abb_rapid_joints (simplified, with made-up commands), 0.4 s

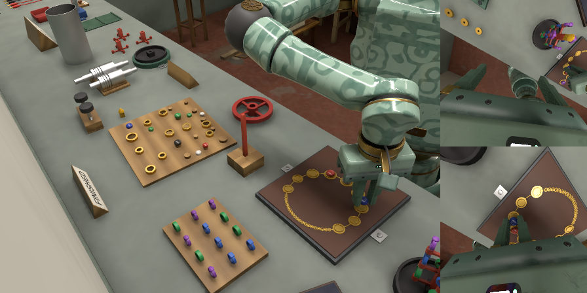R joints 103 16 -100 100 120 -96 75, 451 -21 907, 0 0 -100, 62 -79 1, 17. L joints 121 51 -90 108 153 -127 104, 457 242 1087, 0 0 -100, 0 -100 0, 110. Torso joints 274. Base. Camera 944 49 1450, -58 -47 -66, -57 82 -8
T_ROB_R: MoveAbsJ [103.2,16.0,-100.3,100.4,120.0,-96.3,75.2], v10, fine, tool0;
T_ROB_R: g_MoveTo 16.8;
T_ROB_L: MoveAbsJ [120.7,51.3,-89.5,108.1,152.6,-126.9,103.7], v10, fine, tool0;
T_ROB_L: g_MoveTo 110.0;
Set_torso [274.2];
Set_base [0.0,0.0,0.0];

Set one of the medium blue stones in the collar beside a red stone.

T_ROB_R: MoveAbsJ [101.7,15.9,-100.8,100.0,118.2,-95.4,74.8], v40, fine, tool0;
T_ROB_R: g_MoveTo 10.7;
